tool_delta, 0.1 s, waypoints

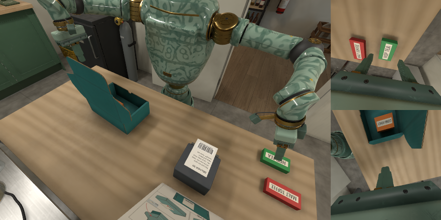R -362 348 612, 10 99 -7, -59 1 -81, 0. L 402 460 247, 28 94 -18, 53 1 85, 69. Base. Camera 550, 2 74 67, 100 -2 0

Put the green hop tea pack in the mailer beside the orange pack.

R500500500499500500501 L500501506500500502508 B500500500
